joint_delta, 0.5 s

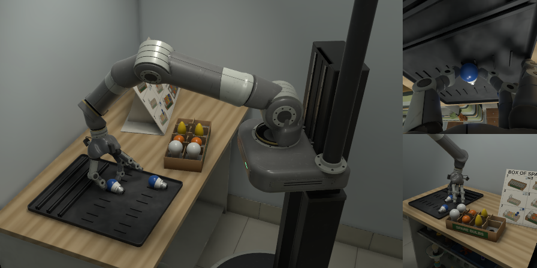R joints 2 65 -31 84 26 71 67, 590 -177 43, -15 25 -96, -76 -64 -5, 38, tips 0 -33 176, 30 113 166, 0 28 178, -30 112 167. Torso joints 810. Base. Camera 455 1196 1160, -11 -82 -56, -99 12 3

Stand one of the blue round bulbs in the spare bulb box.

R496479495515492501495485t500508498i500487508m500488497r500495503 B500500500
